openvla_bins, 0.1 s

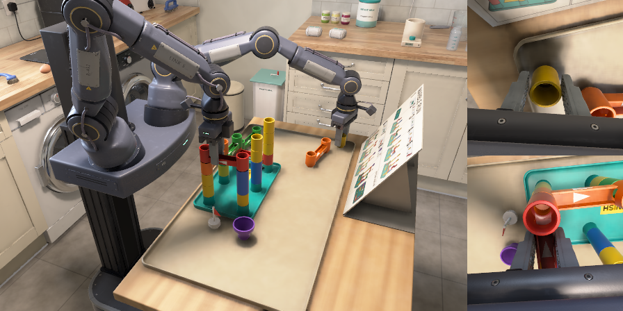R -44 5 1057, 2 84 55, 39 -51 76, 23. L 392 -56 1405, 2 84 55, -64 43 -64, 40. Base. Camera 761, -2 -84 -55

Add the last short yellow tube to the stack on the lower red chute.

127 129 129 128 128 128 0 128 128 128 128 128 128 0 128 128 128
